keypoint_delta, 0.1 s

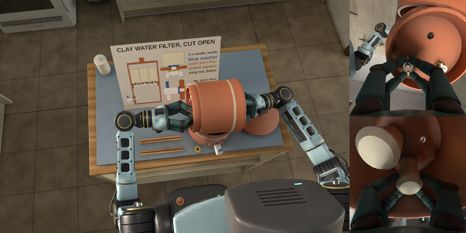R 179 840 299, -92 -21 -33, 4 80 -60, 39, tips 19 -24 130, 19 31 130, -19 23 130, -19 -16 131. L 54 835 286, 100 4 9, -9 22 97, 4, tips 19 9 130, 19 -12 131, -19 -9 131, -19 12 131. Base. Camera 1941, 0 95 32, 100 0 0

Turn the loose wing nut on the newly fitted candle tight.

R500503501501511491500487509t499522493i503466488m503469485r503533479 L500501500500500505501498496t500502500i500499500m500498500r500501500 B500500500
